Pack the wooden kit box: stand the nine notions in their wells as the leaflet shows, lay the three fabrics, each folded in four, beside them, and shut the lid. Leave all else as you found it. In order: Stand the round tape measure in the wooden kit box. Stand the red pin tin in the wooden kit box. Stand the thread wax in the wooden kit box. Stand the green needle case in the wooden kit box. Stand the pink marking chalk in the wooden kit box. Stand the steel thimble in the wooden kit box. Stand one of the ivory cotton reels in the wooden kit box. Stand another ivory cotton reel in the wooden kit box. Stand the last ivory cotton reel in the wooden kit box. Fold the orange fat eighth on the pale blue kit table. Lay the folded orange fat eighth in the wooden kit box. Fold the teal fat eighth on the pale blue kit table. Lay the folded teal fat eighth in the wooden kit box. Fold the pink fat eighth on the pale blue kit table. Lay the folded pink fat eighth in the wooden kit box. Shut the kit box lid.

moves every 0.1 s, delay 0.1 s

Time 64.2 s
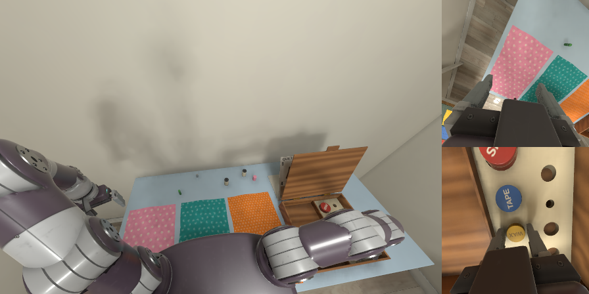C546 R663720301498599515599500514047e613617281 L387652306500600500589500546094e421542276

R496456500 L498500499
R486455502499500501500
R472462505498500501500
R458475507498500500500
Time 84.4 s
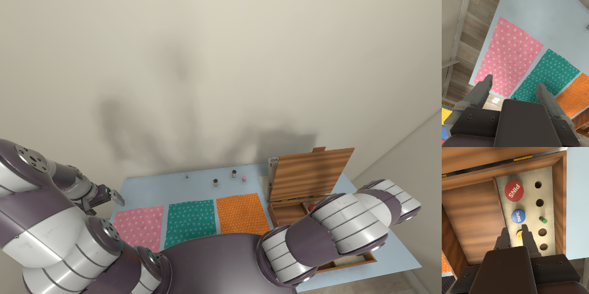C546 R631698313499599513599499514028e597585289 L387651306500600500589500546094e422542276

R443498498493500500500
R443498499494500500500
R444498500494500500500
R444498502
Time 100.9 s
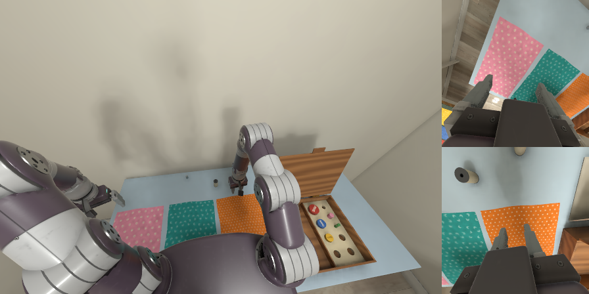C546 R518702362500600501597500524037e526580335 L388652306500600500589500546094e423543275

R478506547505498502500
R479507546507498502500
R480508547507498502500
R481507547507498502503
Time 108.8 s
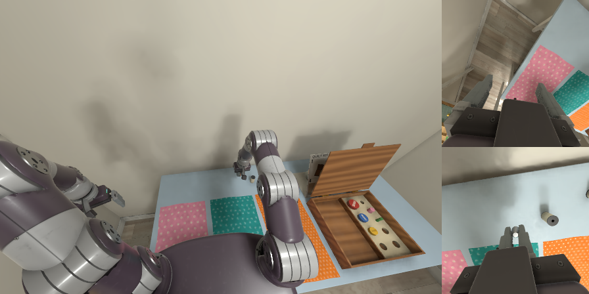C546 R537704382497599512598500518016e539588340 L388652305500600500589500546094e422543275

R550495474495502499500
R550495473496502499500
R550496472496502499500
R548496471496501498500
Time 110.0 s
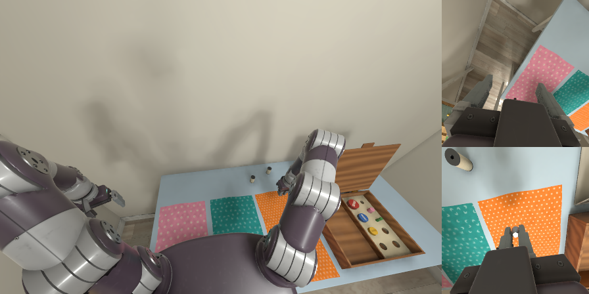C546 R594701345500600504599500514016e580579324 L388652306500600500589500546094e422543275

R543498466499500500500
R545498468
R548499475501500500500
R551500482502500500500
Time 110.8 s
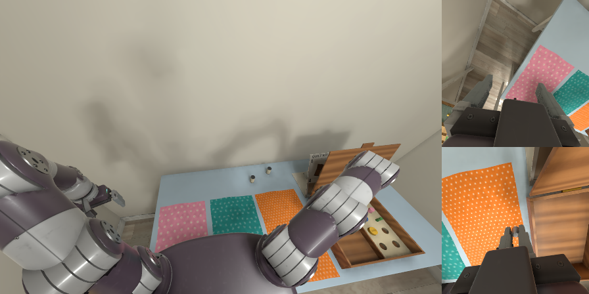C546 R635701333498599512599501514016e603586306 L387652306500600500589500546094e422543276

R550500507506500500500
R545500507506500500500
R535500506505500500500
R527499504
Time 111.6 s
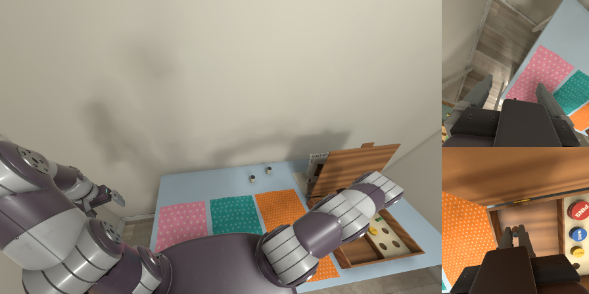C546 R655701336497598520599500514016e611599301 L387652306500600500589500546094e422543275

hold
B500494500
B500483500
B500471500
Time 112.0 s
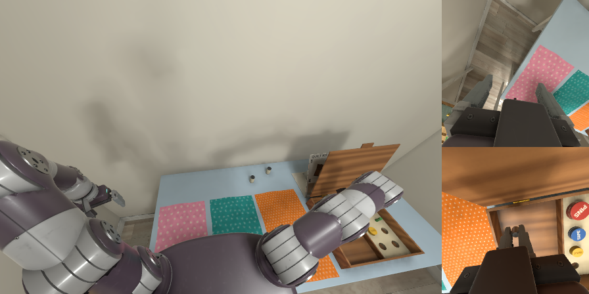C546 R656700337498598520599499514016e614599301 L388653306501600500589499546094e424543276

B500460500
B500451500
B500442500
B500438500
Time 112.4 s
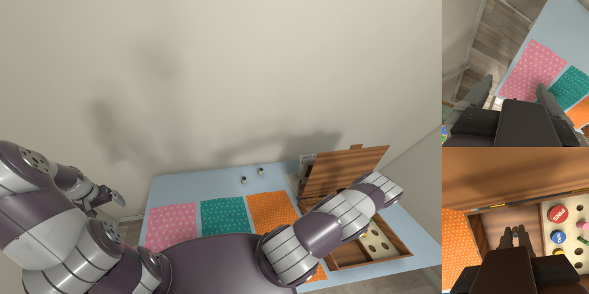C546 R655701336497598520599500514016e608599301 L388652306500600500589500546094e419543275

B500436500
B500435500
B500439500
B500443500
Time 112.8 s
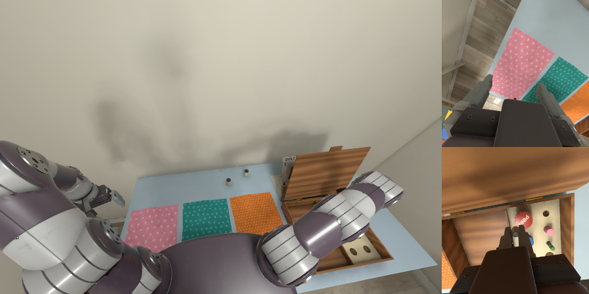C546 R655701336497598520599500514016e607599301 L387652306500600500589500546094e418543275

B500451500
B500460500
B500472500
B500484500
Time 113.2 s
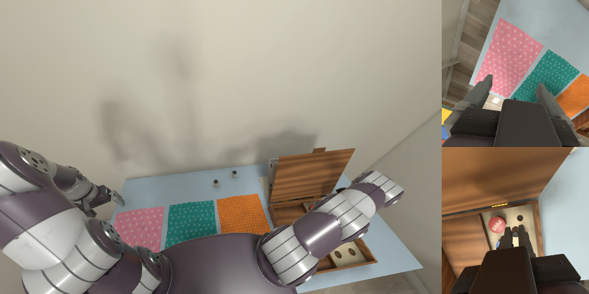C546 R654701336497598520599500514016e608598301 L386652306500600500589500546094e418543275

hold
hold
hold
hold
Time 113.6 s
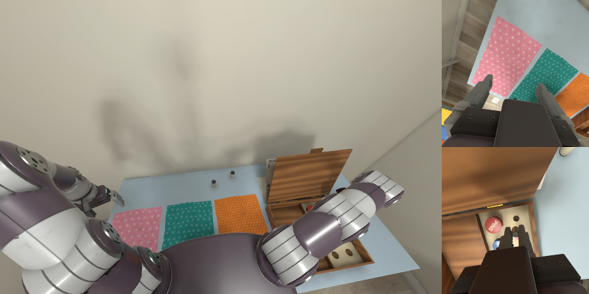C546 R655701336497598520599500514016e612598301 L387652306500600500589500546094e422543276

hold
hold
hold
hold
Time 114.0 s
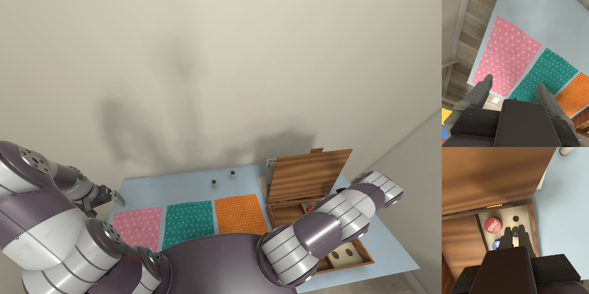C546 R655701336497598520599500514016e611599301 L387652306500600500589500546094e421543275

hold
hold
R499508502
R499518505
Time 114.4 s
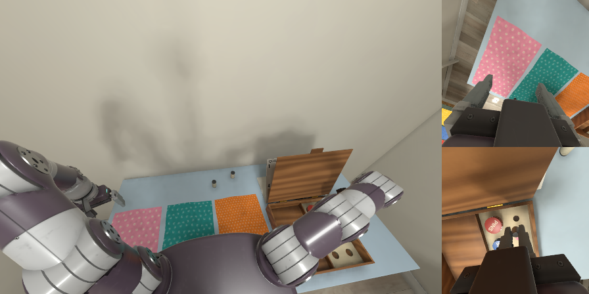C546 R655703337497598520599500514016e611600301 L387652306500600500589500546094e422543276

R499526505
R499528503500500500500
R499527500
R499525499
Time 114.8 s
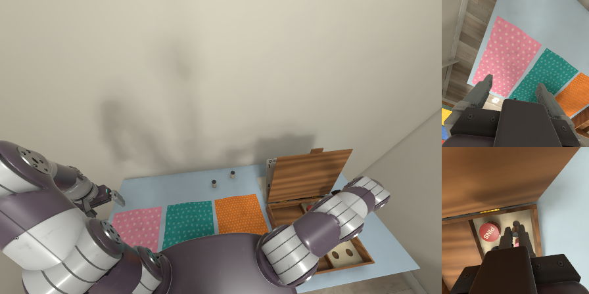C546 R655714338496598519599501514016e612611303 L387652306500600500589500546094e422543275

R499519499
R499513499
R500506499
hold
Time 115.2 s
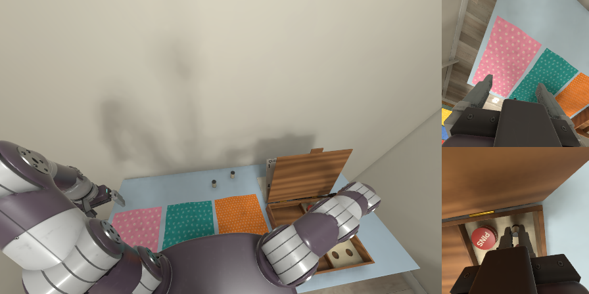C546 R655720338497598519599501514016e612618303 L387652306500600500589500546094e422543275

hold
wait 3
R498498500
hold
R498498499
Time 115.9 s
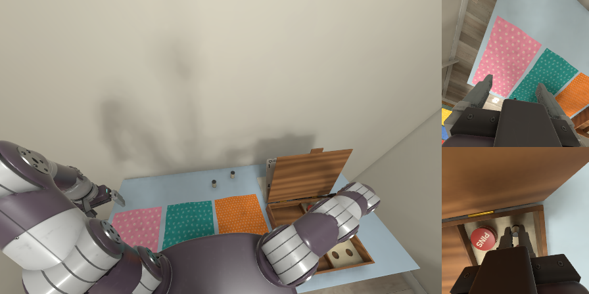C546 R655720339497598519599500514016e612617303 L387652306500600500589500546094e422543275

hold
hold
R500501499
R501502500
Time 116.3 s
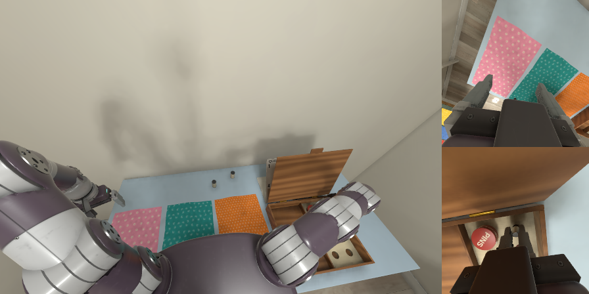C546 R655720338497598519599501514016e612617303 L387652306500600500589500546094e422543275

R501504500
R500505500
R499506499
R499504499
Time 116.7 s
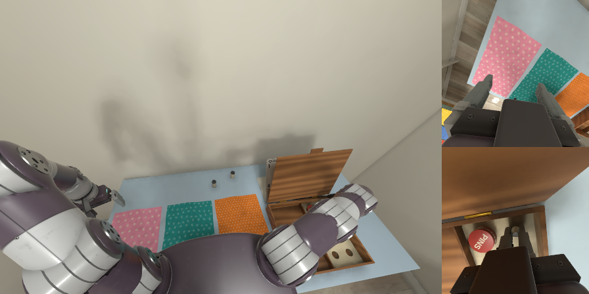C546 R655723339497598519599501514016e612620303 L387652306500600500589500546094e422543275

R499504499
R499503499
R499502499
hold
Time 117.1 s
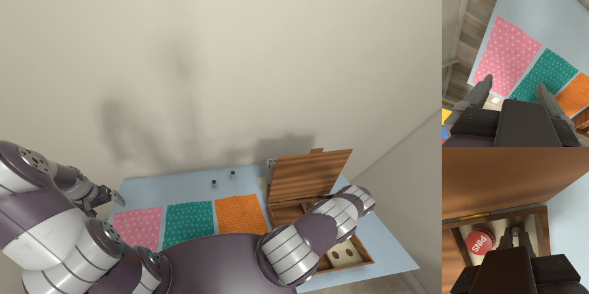C546 R655724339497598519599500514016e612622303 L387652306500600500589500546094e422543276

hold
hold
R499500499500500500514
hold
hold
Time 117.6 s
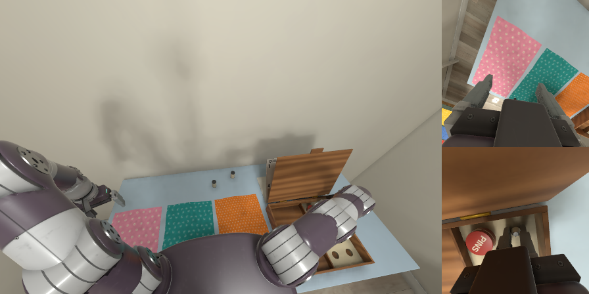C546 R655724339497598519599500514030e612622303 L388652306500600500589500546094e422543276

hold
R499495499
R500485499
R500471500
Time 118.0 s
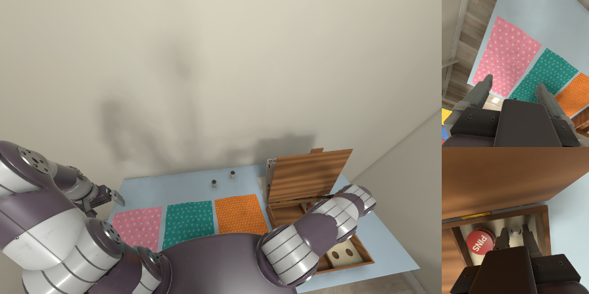C546 R655721338497598519599500514030e611619303 L387652306500600500589500546094e422543275

R499460499
R491456497499500500500
R480459493498500500500
R468468488497500500500
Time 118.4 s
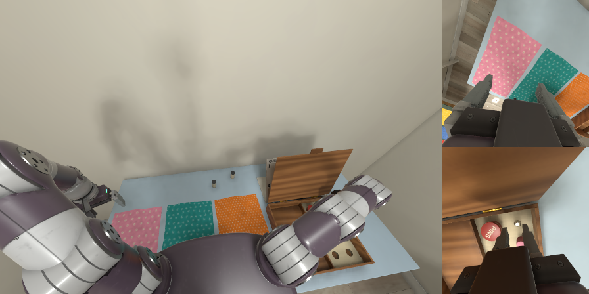C546 R651706337498598519599499514030e610601303 L387652306500600500589500546094e422543275

R456480484495500500500
R448490482494499501500
R446494481494499501500
R446495481494500500500
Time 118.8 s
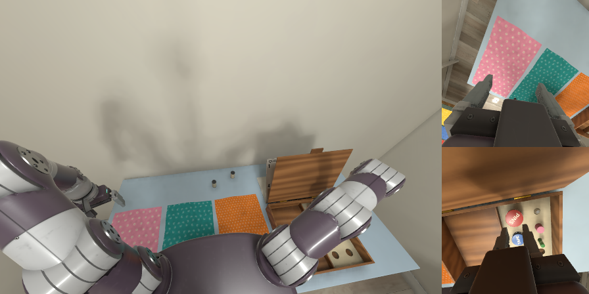C546 R632701331499599512599500514030e603585304 L387652306500600500589500546094e422543275

R446496480494500500500
R445496482494500500500
R445497484495500500500
R445497487496499500500
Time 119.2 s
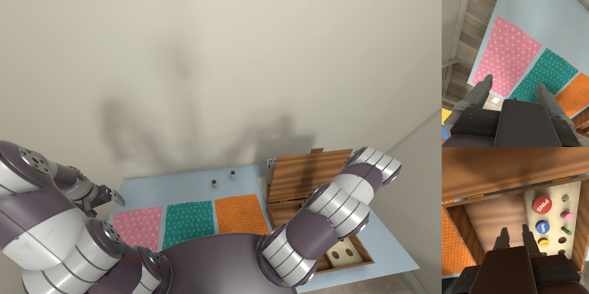C546 R611700324500600504599499513030e594577307 L387652306500600500589500546094e422543276

R444497489497499500500
R445498492498500501500
R445499494
R445499496499500501500
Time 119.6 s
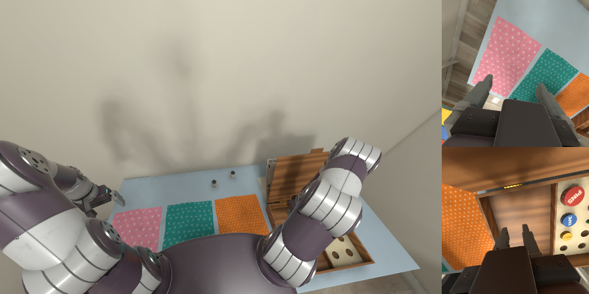C546 R587699320500600502599500513030e580574311 L387652306500600500589500546094e422543275

R445499498
R446499500
R446499501500500500500
R446500505
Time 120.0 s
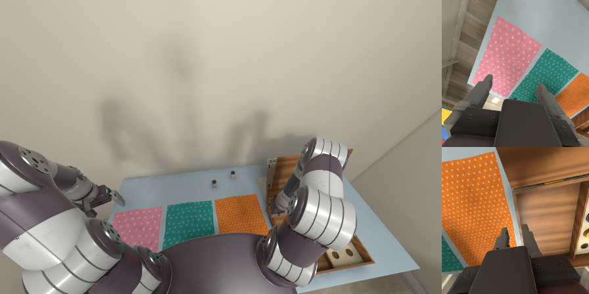C546 R565699320501600501599499514030e561573312 L388652306500600500589500546094e422543276

R447500512499500501500
R451501521499500502503
R457502529500500502500
R464502536501500501504
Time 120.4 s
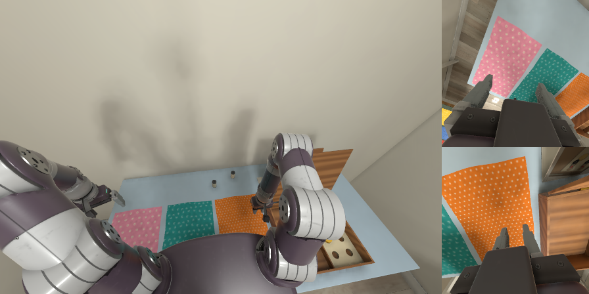C546 R544700328501600499599499513033e544574320 L388652306500600500589500546094e423543276

R470502541
R478502536
R489501520501500502500
hold
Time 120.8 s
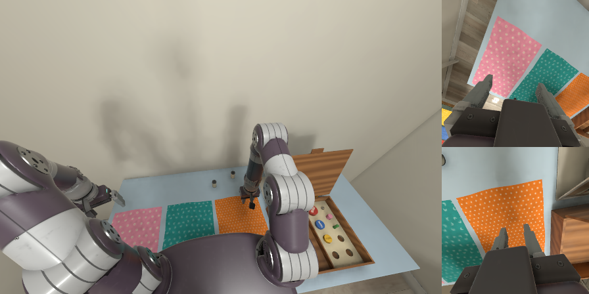C546 R535701340500600500599500513035e536575331 L388652305500600500589500546094e423543275

R500498502502499501500
hold
hold
R500500500
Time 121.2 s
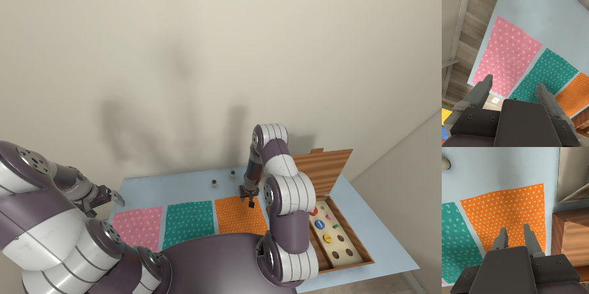C546 R535701341500600501599500514035e536575331 L388652306500600500589500546094e422543276

hold
Re501501492
R499500504500500501503e501503490 Le500499500
R494502522e497508495
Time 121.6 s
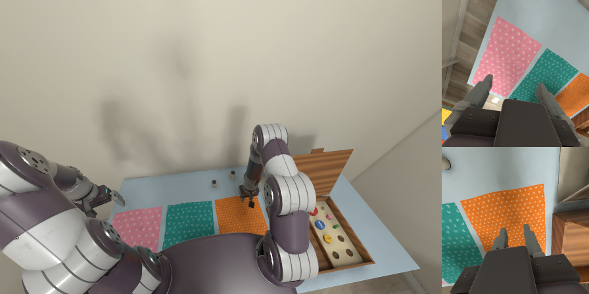C546 R534701341499600501599501514038e536576330 L388652306500600500589500546094e422543275

R491503540500500499504e494513502 Le500500500
R490503549501501499500
R488504550
R488504549
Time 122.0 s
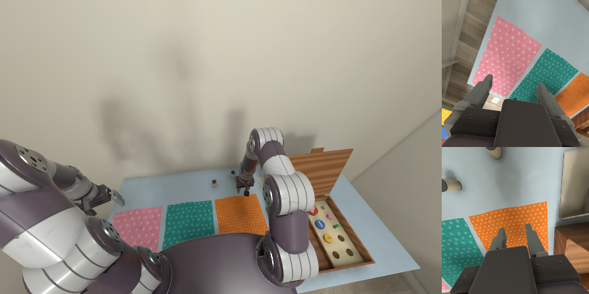C546 R529702362500600501599500513042e534581332 L388652306500600500589500546094e422542275

R489504548501500500505
R489504548502500500500
R489504547502499501503
R489503544
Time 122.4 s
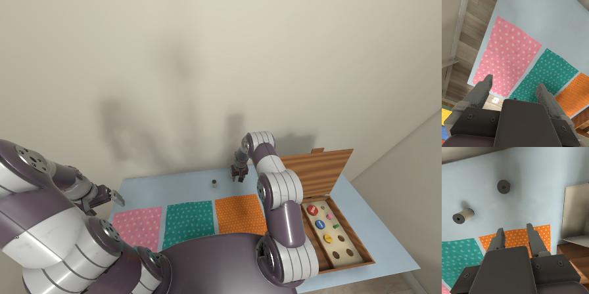C546 R524704382500600502599500514050e532591338 L388652306500600500589500546094e423542275

R491503539
R493502531
R495502521502500500500
R497500511
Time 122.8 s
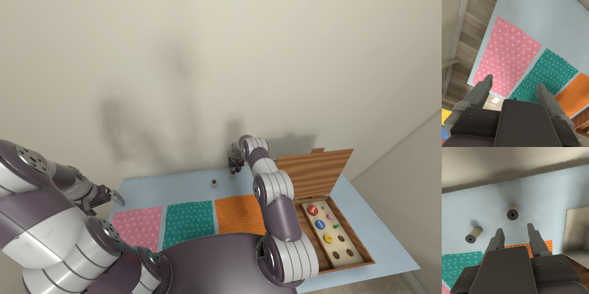C546 R522705393500600502599500514050e530601341 L388652305500600500589500546094e423542275

hold
hold
hold
hold
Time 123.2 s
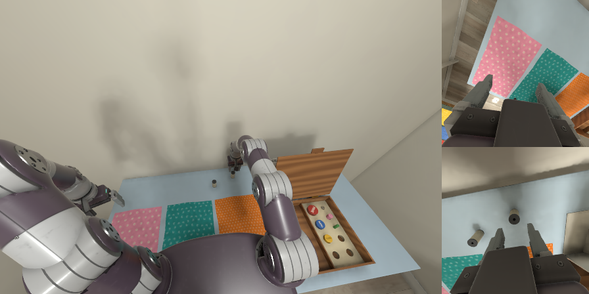C546 R521705394500600504599500514050e530601341 L388652305500600500589500546094e423542275

hold
R501500499
R502500500
hold
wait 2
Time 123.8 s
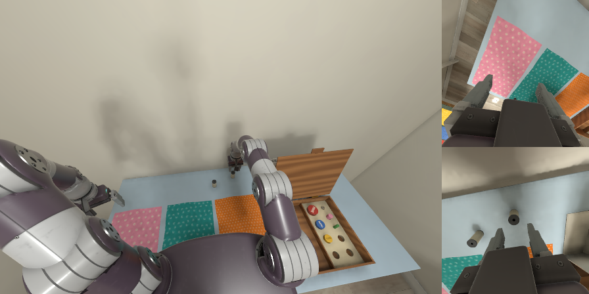C546 R522705394500600504599500514050e530602341 L388652305500600500589500546094e422542275

R500507500
R499515502
R498523503501501500500
R498527504502501501496
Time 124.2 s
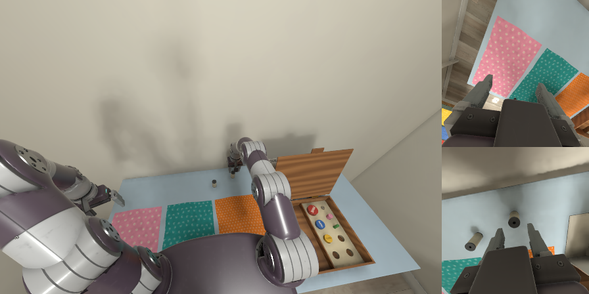C546 R521712396500600504599500513050e530608342 L388652305500600500589500546094e423542275

R499526503
R500521501501500500500
R501515500
R501511499
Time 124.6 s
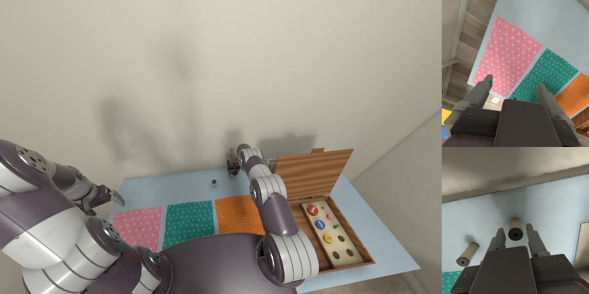C546 R521720397499600505599500513046e530617342 L388652305500600500589500546094e423542275

R501505499
R500501499500500500497
hold
R500499499500500500495
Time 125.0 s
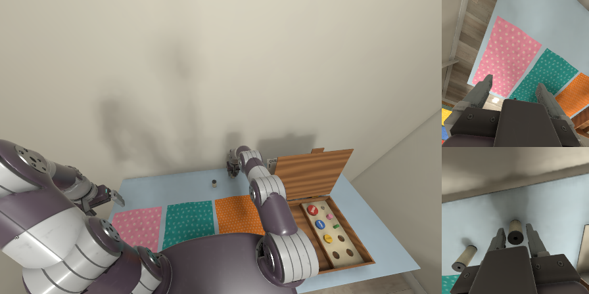C546 R520722397499600505599500513040e530619342 L388652305500600500589500546094e423542275

hold
R501499499500500500495
hold
R501499499501500500495
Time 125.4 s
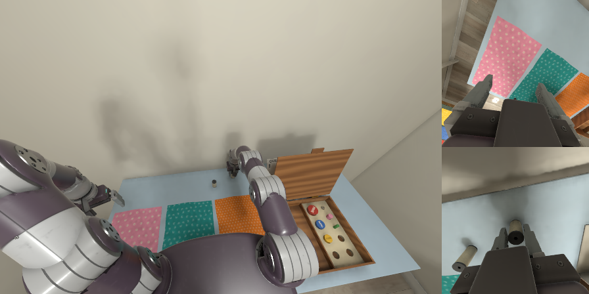C546 R521722397500600505599500513030e530619342 L388652305500600500589500546094e423542275

hold
R501499499500500501495
hold
R501499499500500500500
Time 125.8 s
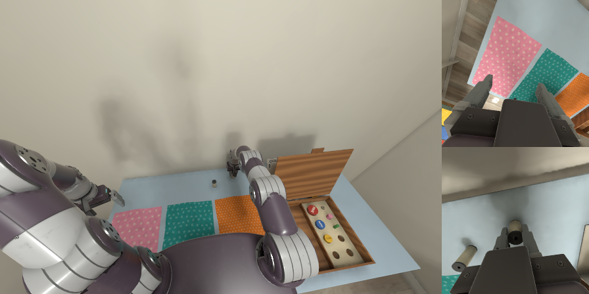C546 R521722397499600505599501513029e530619342 L388652305500600500589500546094e423542275

hold
R500499499500500500495
hold
hold
R501487499
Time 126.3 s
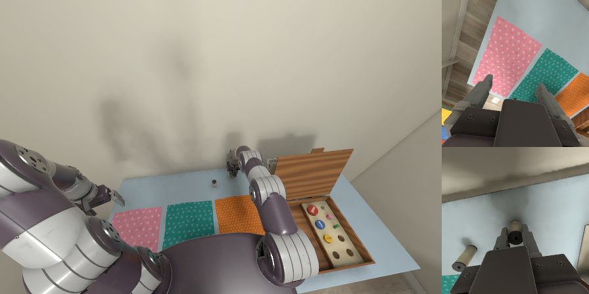C546 R521722397499600505599500513029e530619342 L388652305500600500589500546094e423542275

R501474499
R502460495
R503454488
R507459472
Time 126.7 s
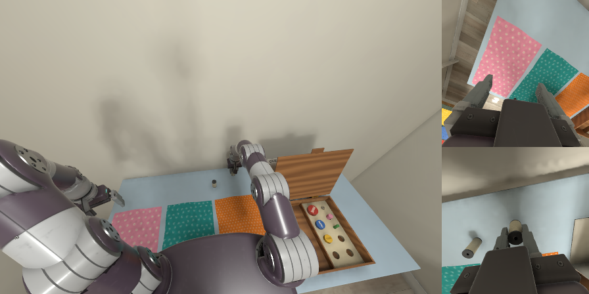C546 R521706394499600506599500513029e530603341 L388652305500600500589500546094e423542275

R511472457
R514483447
R515490444
R515494443
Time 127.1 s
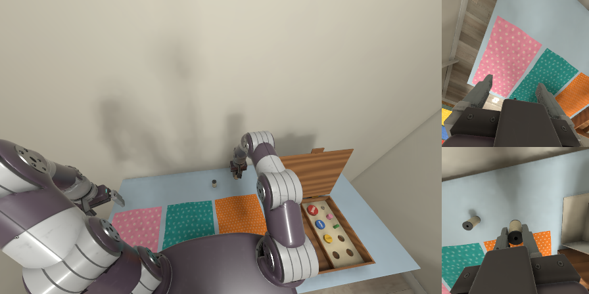C546 R527700373499600506599500513029e532585335 L388652306500600500589500546094e422542275

R514495444
R514494444
R515494444
R516494443499499500500
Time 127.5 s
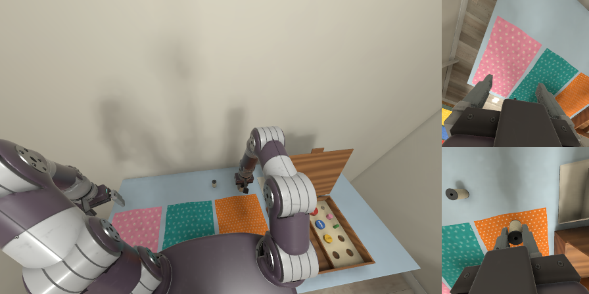C546 R532698350499600506599500513029e535575328 L388652306500600500589500546094e422542275

R517495444
R521495445e515492466 Le500499500
R525495447
R532497451
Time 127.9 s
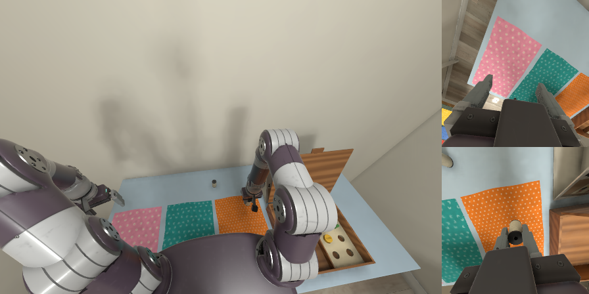C546 R541696329500600506599499514029e541571315 L388651306500600500589500546094e422542276

R538498458
R543499466
R547499474
R550499480
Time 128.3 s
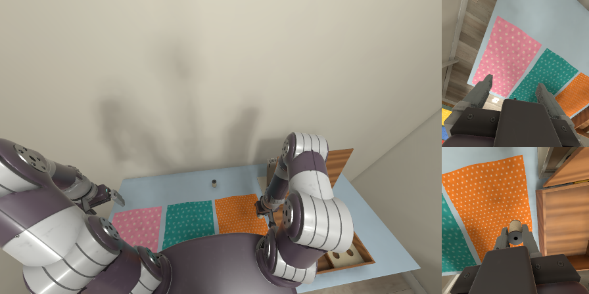C546 R557696317498600505599501514029e557569311 L388651306500600500589500546094e422542275

R552499485
R554499489
R555500491
R556500492499500499500
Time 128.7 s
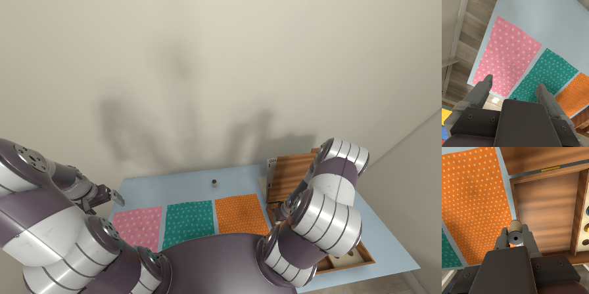C546 R581696311499600505599501514029e576570305 L388651306500600500589500546094e422542276

R556500492
R556500492
R555500492500500499500
R555500492
